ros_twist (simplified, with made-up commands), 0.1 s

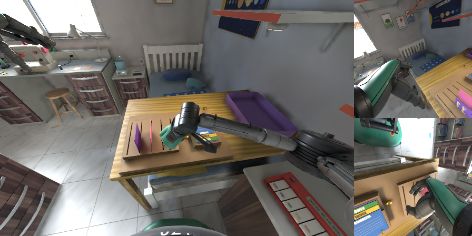R 416 -15 146, 71 -20 -68, -37 71 -60, 35, tips 15 22 124, 24 71 125, 6 72 125, -10 40 66, -22 39 60. L 491 387 455, 25 -42 -87, -95 6 -30, 96, tips 15 12 123, 21 -106 124, 4 -106 125, -13 -107 122, -28 -104 102. Base. Head -2 41. Camera 104 -2 555, 73 -2 -69, -3 -100 0

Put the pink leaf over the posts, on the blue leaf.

right_twist: {linear: {x: -0.038, y: 0.127, z: 0.025}, angular: {x: 0.96, y: -0.15, z: -0.28}}
right_gripper: {position: 0.034}
right_thumb: {thumb_x: 0.000, thumb_y: 0.000, thumb_z: 0.000}
right_index: {index_x: 0.000, index_y: 0.000, index_z: 0.000}
right_middle: {middle_x: 0.000, middle_y: 0.000, middle_z: 0.000}
right_ring: {ring_x: 0.000, ring_y: 0.000, ring_z: 0.000}
right_little: {little_x: 0.000, little_y: 0.000, little_z: 0.000}
left_twist: {linear: {x: 0.000, y: 0.000, z: 0.000}, angular: {x: 0.00, y: 0.00, z: 0.00}}
left_gripper: {position: 0.096}
left_thumb: {thumb_x: 0.000, thumb_y: 0.000, thumb_z: 0.000}
left_index: {index_x: 0.000, index_y: 0.000, index_z: 0.000}
left_middle: {middle_x: 0.000, middle_y: 0.000, middle_z: 0.000}
left_ring: {ring_x: 0.000, ring_y: 0.000, ring_z: 0.000}
left_little: {little_x: 0.000, little_y: 0.000, little_z: 0.000}
cmd_vel: {linear: {x: 0.000, y: 0.000}, angular: {z: 0.00}}
head: {pan: 0.00, tilt: 0.00}
